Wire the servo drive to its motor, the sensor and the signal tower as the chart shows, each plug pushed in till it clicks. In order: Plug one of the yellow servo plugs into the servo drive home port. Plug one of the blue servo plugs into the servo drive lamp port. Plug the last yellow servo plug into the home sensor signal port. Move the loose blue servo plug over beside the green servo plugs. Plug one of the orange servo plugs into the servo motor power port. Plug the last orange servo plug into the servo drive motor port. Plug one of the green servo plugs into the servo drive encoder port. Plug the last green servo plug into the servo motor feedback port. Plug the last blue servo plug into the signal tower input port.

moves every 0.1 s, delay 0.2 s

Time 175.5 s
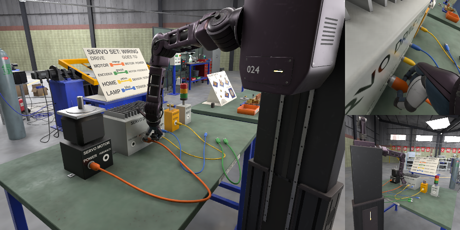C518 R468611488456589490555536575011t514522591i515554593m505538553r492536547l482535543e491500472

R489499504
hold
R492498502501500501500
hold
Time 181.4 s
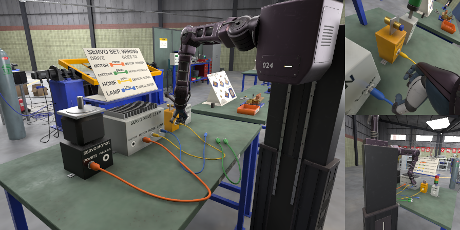C518 R501600520456589489553535577024t513514590i514565591m505537563r492534556l482533550e523489514

hold
hold
hold
hold
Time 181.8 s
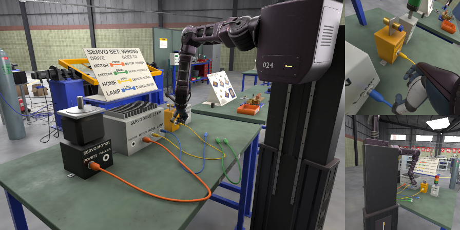C518 R501600520456589489553536577024t513514590i514565591m505537563r492534556l482533550e523489514

R513498492503507500500t500501500i500499500
R527496484505515499500t500504499i500496499m500500498r500500499l500500499
R541495476508524498500t500502500i500498500m500500499r500500499
R550495471510529497500t501505499i501495499m500500498r500500498l500500498
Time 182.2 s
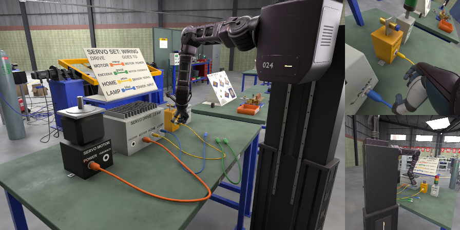C518 R504600519456589493557534575024t513514590i514564591m505537563r492534556l482533550e523489514

R555496469511532495500t500499500i500499500m500500501r500500501l501500500
R556498469511533494500t500499500i500501500r500500501
R555502469511533492500l500500501
R556507469510533491500
